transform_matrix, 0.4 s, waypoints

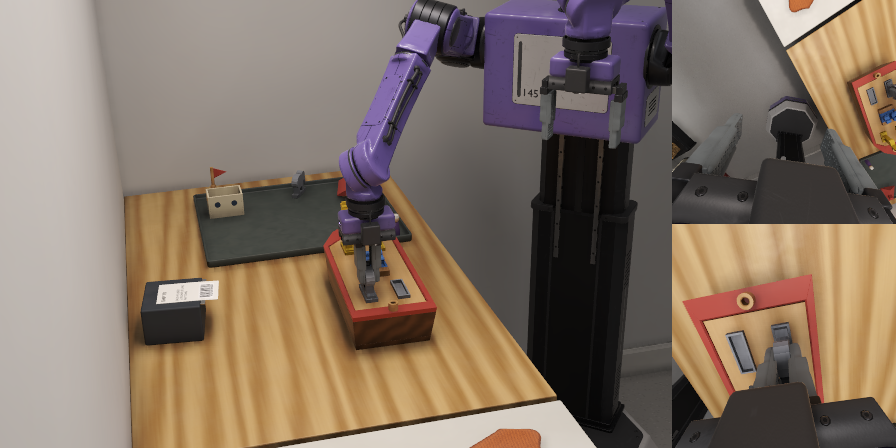R 618 -188 942, 0 0 -100, 64 -77 0, 15. L 585 176 1246, 0 0 -100, 0 -100 0, 94. Base. Camera 1987 564 1739, -79 -47 -41, -49 87 -4
right matrix: 0.771 0.637 0.002 0.618 0.637 -0.771 0.001 -0.188 0.002 0.001 -1.000 0.942; gripper: 0.015
left matrix: 1.000 0.000 0.001 0.585 0.000 -1.000 -0.001 0.176 0.001 0.001 -1.000 1.246; gripper: 0.094
base: 0.000 0.000 0.000

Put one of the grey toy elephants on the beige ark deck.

right matrix: 0.771 0.637 0.003 0.619 0.637 -0.771 0.001 -0.188 0.003 0.001 -1.000 0.940; gripper: 0.000
left matrix: 1.000 0.000 0.000 0.586 0.000 -1.000 0.000 0.175 0.000 0.000 -1.000 1.246
